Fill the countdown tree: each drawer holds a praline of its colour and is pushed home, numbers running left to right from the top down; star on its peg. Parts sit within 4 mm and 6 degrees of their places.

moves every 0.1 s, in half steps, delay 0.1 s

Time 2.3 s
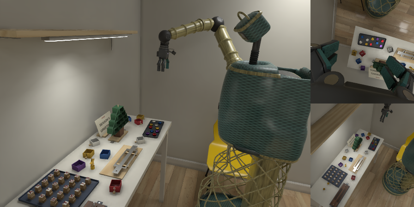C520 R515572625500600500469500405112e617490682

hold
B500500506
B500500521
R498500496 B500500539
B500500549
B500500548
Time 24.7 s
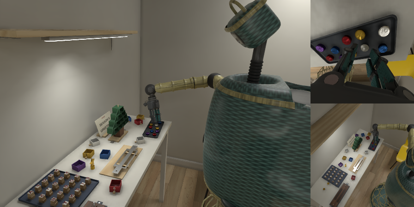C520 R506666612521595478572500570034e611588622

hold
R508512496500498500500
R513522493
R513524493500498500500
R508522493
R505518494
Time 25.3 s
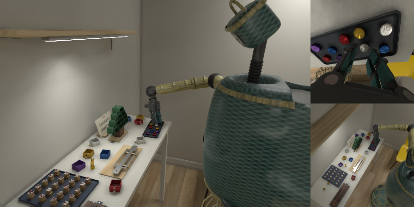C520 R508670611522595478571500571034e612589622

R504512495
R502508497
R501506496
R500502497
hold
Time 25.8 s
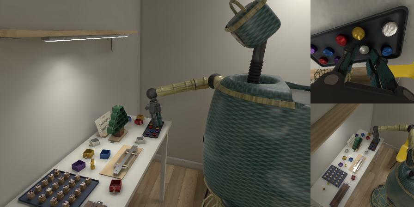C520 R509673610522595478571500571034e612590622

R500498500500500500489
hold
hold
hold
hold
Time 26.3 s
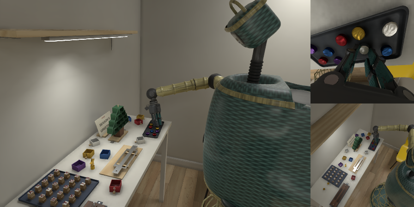C520 R509673611522595478571500571025e613590622

hold
R498478496
R496456492500498500500
R490438477500488500500
R482432458500478500500
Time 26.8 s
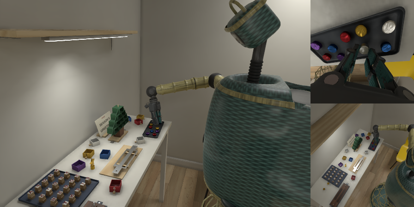C520 R508665609522595479568501573025e612587622

R469440436501466498500e460492499
R463454421501458498500e442494500
R460472411498454499500e431496498
R458484410498452499500e427496497
R457492409500450500500e418496492
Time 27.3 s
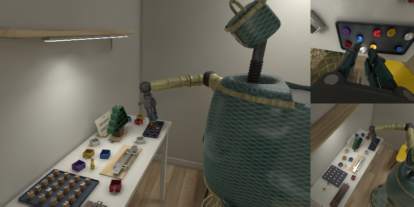C520 R498654588529595489535500594025e597585622

R455496407500450500500e415498490
R455498407500452500500e414498487
R456500410500452500500e412500483
R459502415500456500500e415500480
R465504425500460500500e425502480
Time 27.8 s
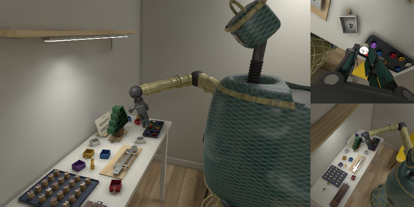C520 R486654564531595504490500599025e573585618

R472504441500468500500e441500482
R482506458498478499500e460502487
R486508472497486500500e476504492
R491508483499492502500
R496508492
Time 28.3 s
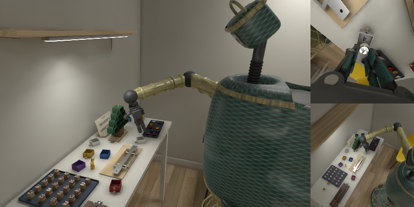C520 R481656553530595509470500595025e562585614

R499506494500498500500
R501504498
hold
hold
hold
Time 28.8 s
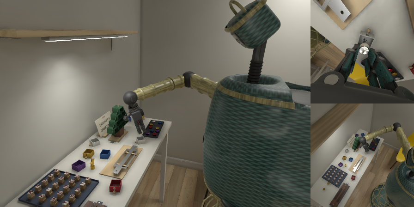C520 R481657553529595509469500595025e562586614

R507514500
R513530503
R513536503
R506532502e504520501
R501524498
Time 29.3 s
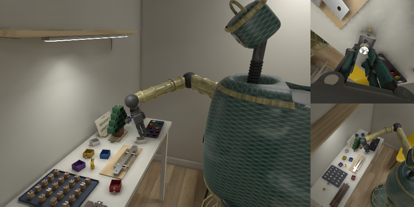C520 R483664553530595509469500595025e563589614

R501518498
R500512500
R500506500
hold
R500500497500498500503
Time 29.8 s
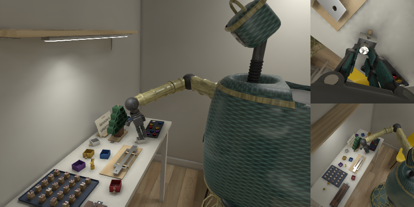C520 R483667553530595509469500595025e563590614

hold
R500500500500500500532
hold
hold
hold
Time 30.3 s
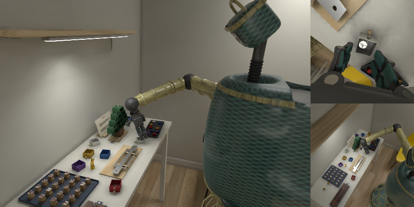C520 R483667553529595509469501595058e563590614

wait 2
R501482498504500495500
R500466500504500488460
R498470499507500478460
R498484499510500470460
R497494500509500472470
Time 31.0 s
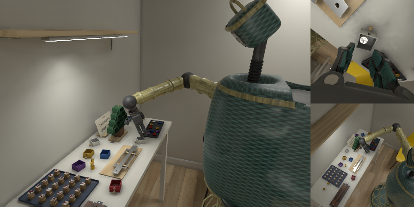C520 R483662553541590513469500595024e555587611

R499502502507500478500
R500508500505500486500
R500510500505500491500
R498510499
R498508499
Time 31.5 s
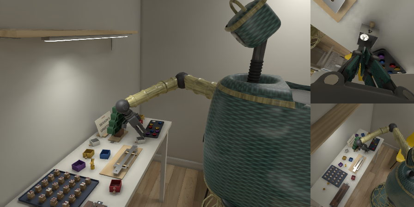C520 R483664554554582518469500595004e548587608

hold
hold
hold
R500508493
R499518489
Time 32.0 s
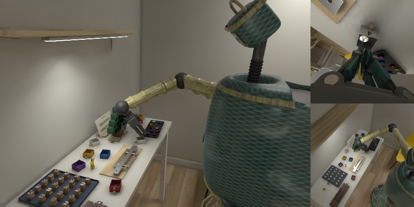C520 R483665553554582518469500595004e548587608

R499520492e485484493
R500518497e483474492
R500514497e491484495
R501514498500500500500
R500512500
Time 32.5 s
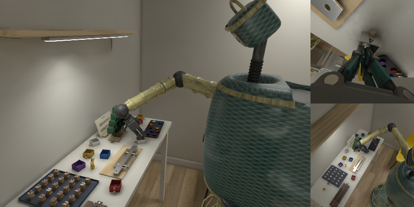C520 R483670552555582518469500595004e545584606

R499506502
R499502502
R498502503
R498502506
R498502506
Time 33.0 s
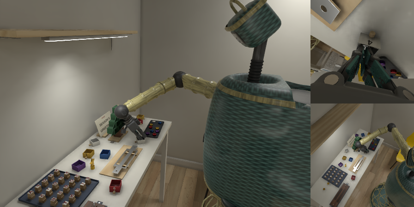C520 R482671553554582518469500595004e545585606

hold
R500500500
R500488500
R500474500e484424488
R500464500
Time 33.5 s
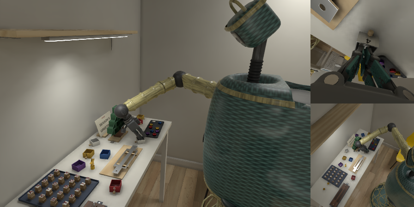C520 R482667554554582518468500595004e543578605

R498462499
R501480498
R502492501500500500540
R500498500500500500540
R500498497500500500540
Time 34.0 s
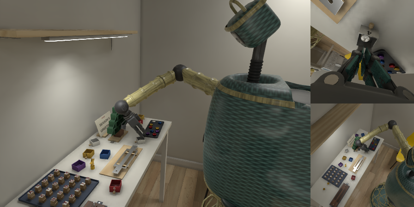C520 R482663554554582518469500595025e544572605

R500500497500500500533
hold
hold
hold
hold
R488508496498500506500
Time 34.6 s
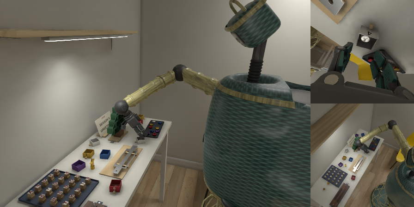C520 R482663553554582518469500595058e544573605

R476520492496500515500
R466532489493500522500
R460536487491498528500e510526507
R464532488490498525500
R473526489493500520500
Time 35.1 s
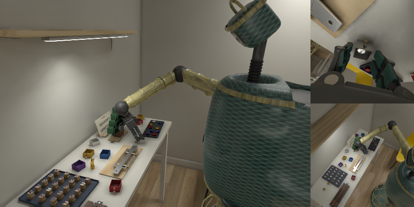C520 R473671551538592513468500595058e545577606

R480518493496500515500
R488510496497500510500
R492506497498500506500
R497504498499500504500
R498502499
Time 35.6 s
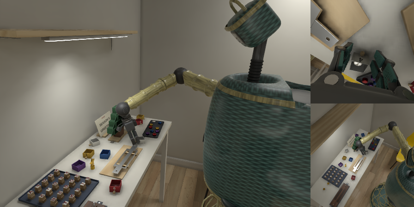C520 R470674549530595510468500595058e546578607

R498500499
R498500499500500500485
hold
hold
hold
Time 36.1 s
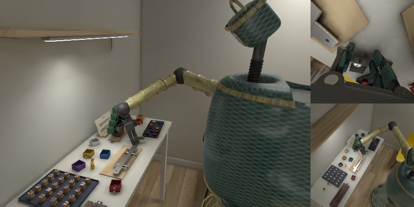C520 R470675549529595510468500595047e546578607

hold
R501498498500500500496
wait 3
R500478500
R500450500e512478504
R500422497500506500500e514470505
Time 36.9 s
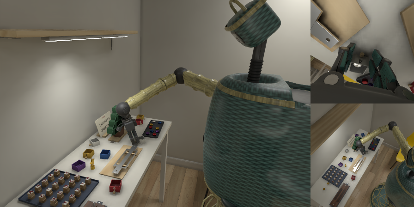C520 R470671550529595510468500595046e547576607

R501402496500510500500e516462505
R501400496500518500500e519454505
R502416494498526499500e518466503
R501434496500530497500e513474503
R501454496500532497500e509484502
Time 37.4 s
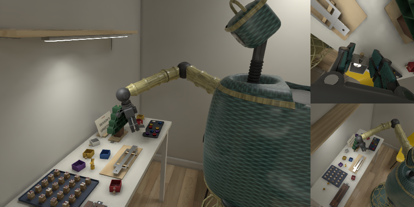C520 R470646549530595504487500599046e552566608

R501470496500530500500e512488504
R501476496500530500500e512490504
R501482496500532500500e508498503
R500486497500532500500
R501492498500530500500
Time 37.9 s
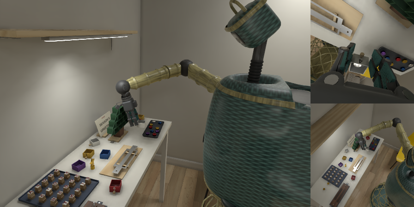C520 R470640548530595496513500599046e555564609

R501494498500530500500
R500496497500532500500
R500498497500532500500
R501500498500530500500e517506508
R501500498500530500500
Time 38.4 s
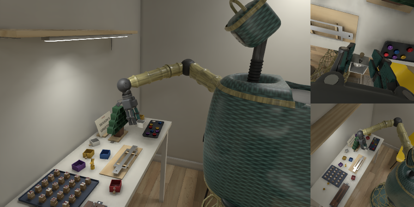C520 R470639547528595487542500591046e558564611

R501500498498530499500
R501500498499532502500
R501502498500532500500
R501500498500530500500e515506507
R498500499500530500500
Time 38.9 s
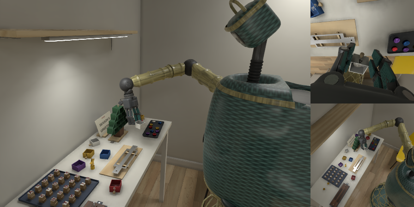C520 R471640547523595479567500575046e563565613

R500500497500530500500
R501500498500530500500
R501500498499530502500
R500500500499532502500
R500500500500532500500e520506507
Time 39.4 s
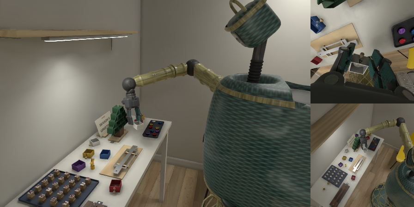C520 R471640547515595473587500550046e568564614

R501500498500530500500
R501502498500530500500
R501500498500532500500
R500500497500532500500
R498500499500530500500
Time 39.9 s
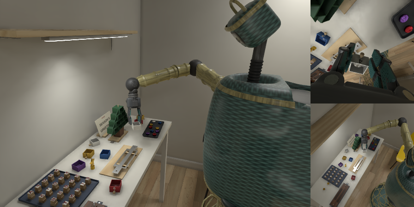C520 R471640547508595470597500524046e573564616

R500500500500530500500e516506505
R501500498500530500500
R501500498500530500500
R500500500500530500500
R501500498500532500500
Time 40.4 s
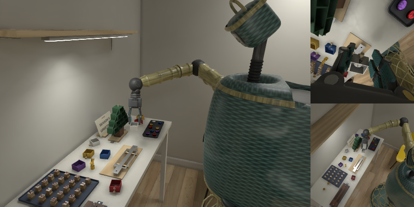C520 R471641547498595469600500493046e577564617

R501500498499532502500
R500500500499530502500
R500500500500530500500e513502503
R498500499500532500500
R500500497500530500500
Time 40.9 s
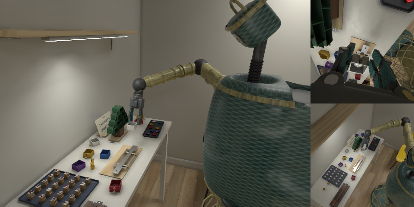C520 R471641547489595471593500463046e582564618

R501500498500530500500
R500500500500530500500
R500500500500530500500
R501500498500532500500e509500502
R501500498500532500500
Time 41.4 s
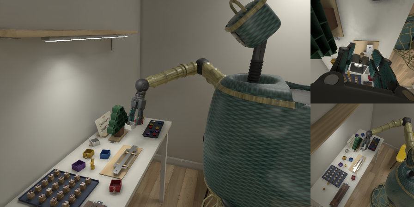C520 R471641547481595475578500438046e585562618

R500500500500530500500
R500500500500530500500
R500500500500532500500
R501500498500530500500
R501500498500530500500e498502499
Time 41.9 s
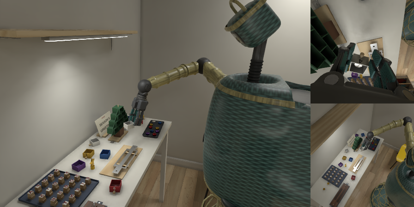C520 R471642547475595482557500418046e586561618

R501500498500530500500
R500502500500532500500
R500500500500532500500
R501500498502530501500
R501500498502530501500
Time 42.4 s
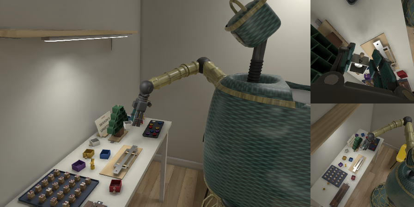C520 R471642547471595489533500406046e585559618

R500500500500530500500
R500500500500530500500e490500497
R501500498500530500500
R501502498500532500500
R499502502500532500500
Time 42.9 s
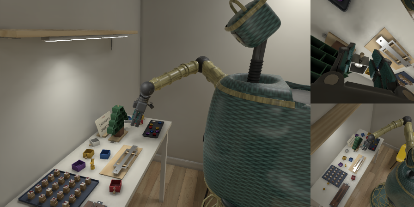C520 R471642547469595499504500400046e583558617

R496504502500530500500
R492506501500530500500
R488508503500528500500
R484510505500522500500e476504495
R481512505500516500500e476506495
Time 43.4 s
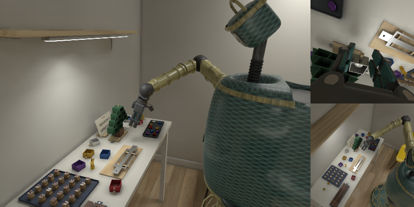C520 R469644548470595507477500403046e577557616

R481512505500510500500e476506495
R482510504
R488506503
R492504501
hold
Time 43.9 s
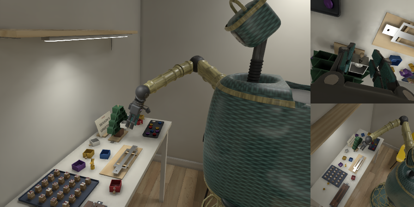C520 R465647550470595509471500404046e573558615

hold
R501500498
R501500498500502500500
hold
hold
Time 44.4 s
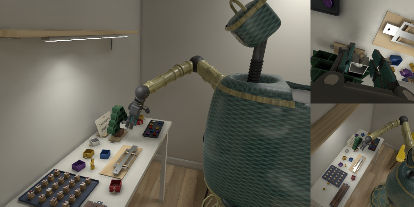C520 R465647550470595509470500405046e573558615

R488498503500498500500
R477498507
R475500509
R480500507
R485498503
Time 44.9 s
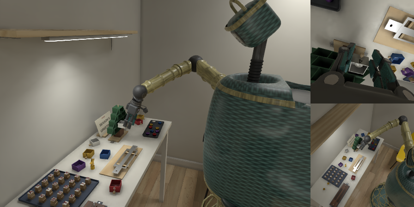C520 R460647551471595509471500404046e570557614

R490498500
R496498499
hold
hold
hold
R488500503
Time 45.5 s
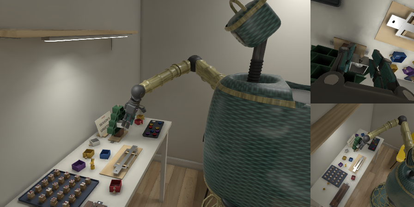C520 R459647552470595509471500404046e569557613

R475500506e485506496
R470500507
R474502508
R481500505
R486500502
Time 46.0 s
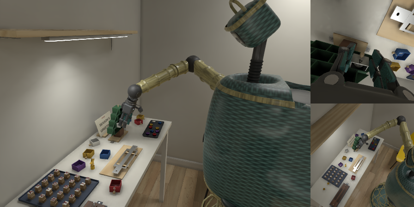C520 R452647554471595509471500404046e565558612

hold
R497500500500500500510
R500500500500500500509
hold
hold
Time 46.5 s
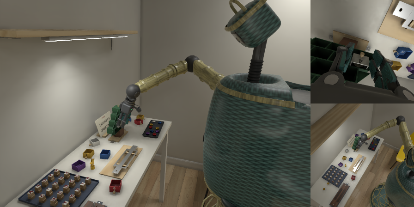C520 R451647554470595509471500404056e564557612

R504500498
R516508495
R529518489
R531520489
R526516490e511514506
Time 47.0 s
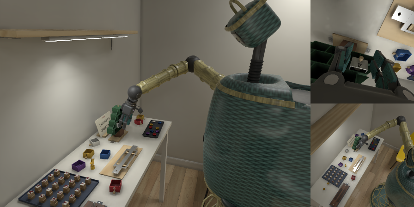C520 R455650553470595509471500404056e566558613

R514508495
hold
hold
R500498497500500500460
R500498497500500500460
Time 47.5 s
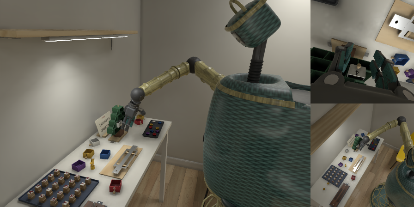C520 R458652552470595509471500404055e568560613

R500498500500500500460
R500500500500500500477
hold
hold
R498498499
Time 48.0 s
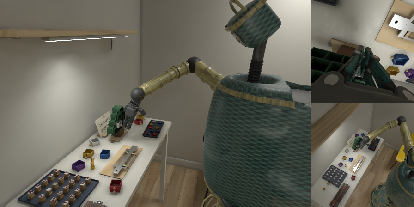C520 R458652552470595509471499404004e568560613

R489498501
R481500505
R481500505
R484500505
R488498503
